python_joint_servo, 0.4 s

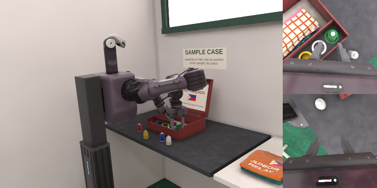R joints 124 67 -121 139 -80 8 91, 325 -243 147, 1 0 -100, 93 -36 1, 55. L joints 89 19 -94 114 -63 -26 133, 427 -90 133, 36 -38 -85, -72 -69 0, 39. Torso joints 707. Base. Camera -653 -1185 653, 60 78 -21, 78 -62 -8
right.servo_j([2.160, 1.161, -2.110, 2.435, -1.402, 0.143, 1.592])
right.gripper.move(0.055)
left.servo_j([1.550, 0.336, -1.644, 1.994, -1.106, -0.454, 2.319])
left.gripper.move(0.039)
torso.move(0.707)
base.move(0.000, 0.000, 0.000)

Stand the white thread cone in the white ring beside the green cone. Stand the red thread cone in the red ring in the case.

right.servo_j([2.162, 1.162, -2.109, 2.435, -1.404, 0.145, 1.592])
left.servo_j([1.655, 0.453, -1.634, 2.077, -1.251, -0.225, 2.370])
left.gripper.move(0.053)
